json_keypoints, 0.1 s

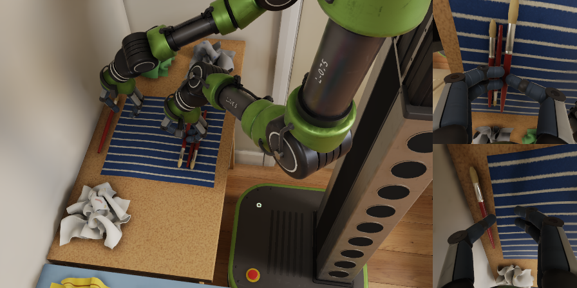R 554 -109 806, 7 0 -100, -100 0 -7, 30, tips 0 -23 145, 12 23 146, -12 24 146. L 366 -39 798, 0 1 -100, 100 -1 0, 2, tips 0 10 129, 12 -9 131, -12 -9 131. Base. Camera 173 586 1697, 10 -56 -82, -99 -14 -3
{"right": {"points": [545.3, -109.0, 926.0, 578.6, -108.7, 808.1, 528.9, -108.8, 804.6], "thumb": [0.0, -23.5, 145.3], "index": [11.5, 23.4, 146.3], "middle": [-11.5, 23.7, 146.3]}, "left": {"points": [366.6, -40.8, 917.8, 377.2, -39.6, 797.7, 355.3, -39.4, 797.8], "thumb": [0.0, 9.8, 129.2], "index": [11.5, -9.3, 130.7], "middle": [-11.5, -9.2, 131.0]}, "base": [0.0, 0.0, 0.000]}

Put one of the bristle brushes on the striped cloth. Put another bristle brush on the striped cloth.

{"right": {"points": [546.8, -110.6, 926.2, 578.3, -110.4, 808.1, 531.9, -110.5, 804.9], "thumb": [0.0, -22.5, 145.3], "index": [11.5, 23.4, 147.3], "middle": [-11.5, 23.7, 147.3]}, "left": {"points": [367.6, -58.4, 900.2, 376.8, -58.1, 780.1, 356.8, -57.4, 780.3], "thumb": [0.0, 7.2, 127.6], "index": [11.5, -5.5, 128.7], "middle": [-11.5, -7.0, 129.3]}}
